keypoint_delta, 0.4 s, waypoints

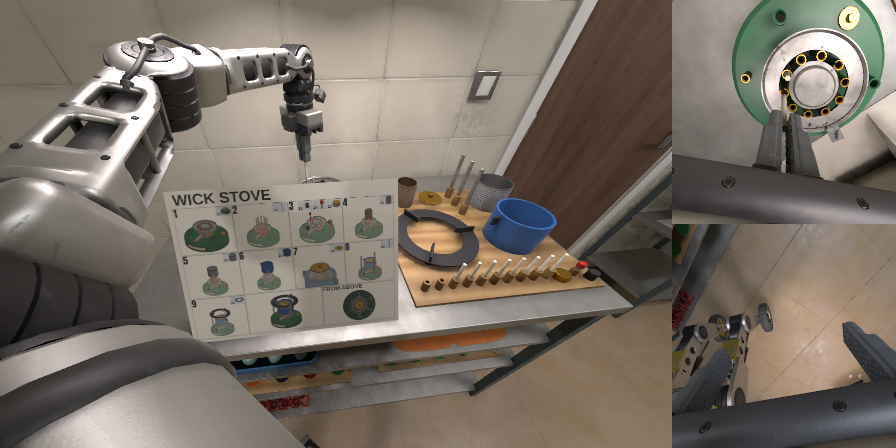R 433 265 -114, 0 100 0, 84 0 -54, 110. L -85 263 583, 0 100 0, 70 0 -71, 6. Base. Head 33 41. Camera 479, 0 66 75, 100 0 0

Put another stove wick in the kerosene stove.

R500500500 L502518499496499504502499498 B500500500
